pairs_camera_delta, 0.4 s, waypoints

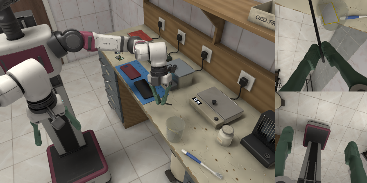R -234 121 608, 5 74 67, -89 33 -30, 100. L 97 41 856, 10 92 39, 86 12 -49, 3. Camera 808, -5 -74 -67

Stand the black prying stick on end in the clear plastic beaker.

R: position x=+0 y=+0 z=+0 | L: position x=+48 y=+6 z=-53 rotation rx=-13.3 ry=-23.1 rz=-3.7 grip=-3
